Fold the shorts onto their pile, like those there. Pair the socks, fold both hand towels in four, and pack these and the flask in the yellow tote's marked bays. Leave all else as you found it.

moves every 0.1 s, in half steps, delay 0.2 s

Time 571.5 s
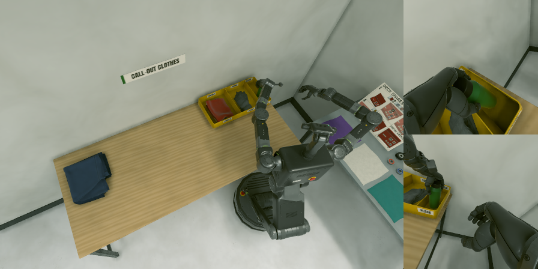C562 R705882539466594507474483595044t515517624i521576625m504576626r487576621l473578609e783837456 L638905568500600500502500400051t516485625i520418625m504420626r488425622l473423609e610854469

Lt499500500i500498500m500497500r500497500l500497500
Lt499501499i500497500m500497500r500497500l500497500
Lt500505499i500495500m500495500r500493500l500493500
Lt500508500i500495500r500492500l500493500
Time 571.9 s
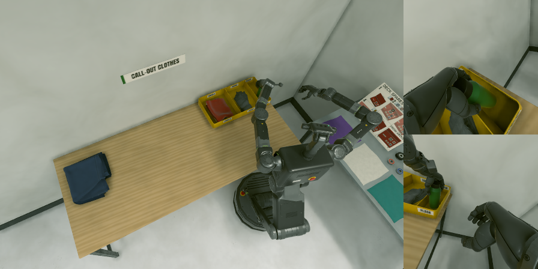C562 R705882539466594507474483595044t515517624i521576625m504576626r487576621l473578609e783837456 L638905568500600500502500400056t515487625i521416625m504417626r488423622l473420609e609854469

Lt500506500i500498500m500499500
Lt500501500i500502500m500501500l500498500
Lt500502500i500499500m500498500r500496500l500497500
Lt500501500i500501500
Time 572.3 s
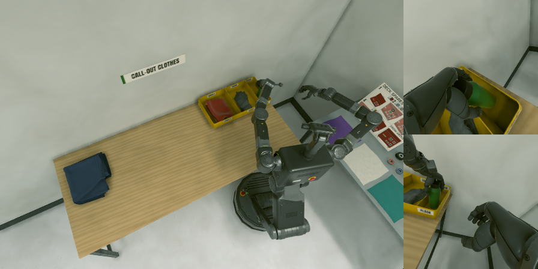C562 R705882539466594507474483595044t515517624i521576625m504576626r487576621l473578609e783837456 L638905568500600500502500400067t515494624i521411625m504413626r488415622l472413609e609854469

Li500499500l500498500
Li500501500
Lt500502500i500498500m500498500r500497500l500498499
Lt500504500i500497500m500497500r500496500l500496499
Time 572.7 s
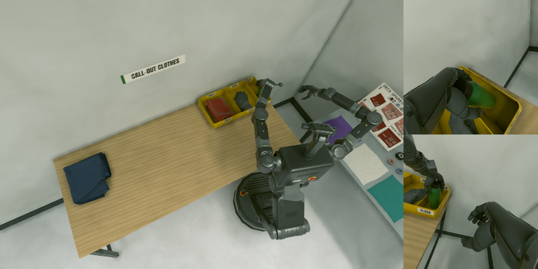C562 R705882539466594507474483595044t515517624i521576625m504576626r487576621l473578609e783837456 L638905568500600500502500400069t515495624i521411625m504411626r488411622l472410609e609854469

hold
hold
Lt500502500i500498500m500498500r500498500l500498499
Lt500503500i500496500m500496500r500497500l500497499
hold
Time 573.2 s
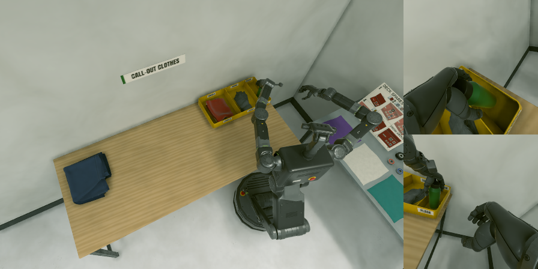C562 R705882539466594507474483595044t515517624i521576625m504576626r487576621l473578609e783837456 L638905568500600500502500400075t515499624i521408625m504408626r487407622l472406607e609854469

hold
L498496496t500502500i500498500m500498500r500498500l500499499
Lt500503500i500498500m500498500r500497500l500498499
L498494496
hold
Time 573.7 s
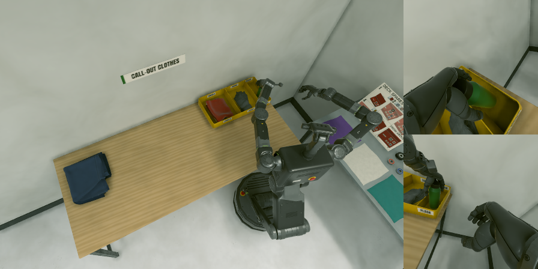C562 R705882539466594507474483595044t515517624i521576625m504576626r487576621l473578609e783837456 L638905568500600500502500400083t515502624i521404625m504404626r487404622l472405607e609853469

hold
hold
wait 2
L499498497
hold
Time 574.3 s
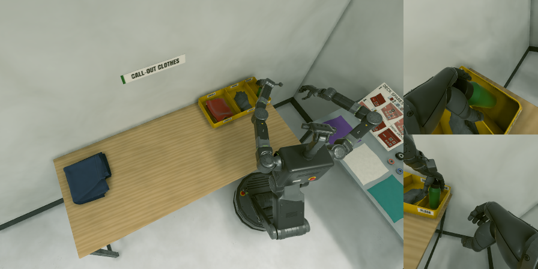C562 R705882539466594507474483595044t515517624i521576625m504576626r487576621l473578609e783837456 L638905568500600500502500400086t515504624i521403625m504403626r487402622l472403606e609853469

hold
hold
L499488497
L499480497
L498470496
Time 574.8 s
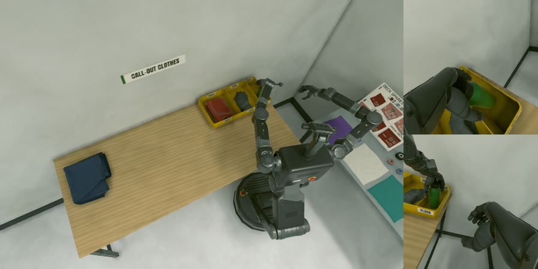C562 R705882539466594507474483595044t515517624i521576625m504576626r487576621l473578609e783837456 L638905568500600500502500400086t515504624i521403625m504403626r487402622l472403606e610853469

L499464494
L498454496
L498452496
L499450494
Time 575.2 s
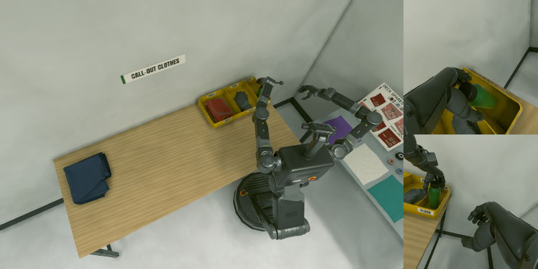C562 R705882539466594507474483595044t515517624i521576625m504576626r487576621l473578609e783837456 L638897568500600500502500400086t515504624i521403625m504403626r487402622l472403606e610850469

L497448493
L494452491
L493456488
R497498498 L492462483500498500500
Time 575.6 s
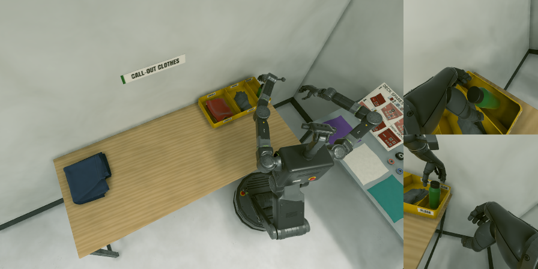C562 R705882539466594507474483595044t515517624i521576625m504576626r487576621l473578609e783837456 L638887567500600500502500400086t515504624i521403625m504403626r487402622l472403606e610845469

L489468476500496500500
L486472467500496500500e447474493
L484476458500496500500
L482478452500494500500
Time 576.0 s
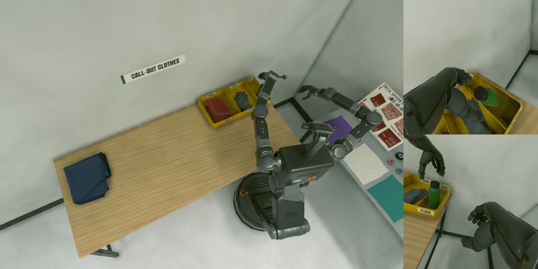C562 R705883539466594507474483595044t515517624i521576625m504576626r487576621l473578609e783837456 L636881563500600500504500400086t515504624i521403625m504403626r487402622l472403606e601840468

L478482450
L477486448498496499500
L477488451498496499500
L478492457500494500500
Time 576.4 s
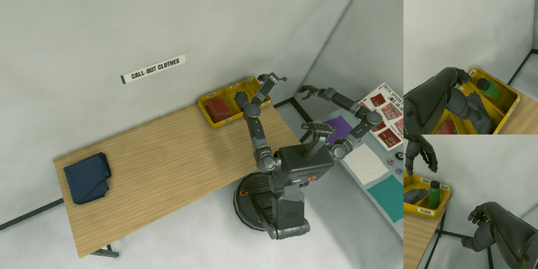C562 R705883539466594507474483595044t515517624i521576625m504576626r487576621l473578609e783837456 L633877555500600501507501400086t515504624i521403625m504403626r487402622l472403606e587836464

L477494458
L477496458503496499500
L477496458503494499500e459486478
L476496460502494501500
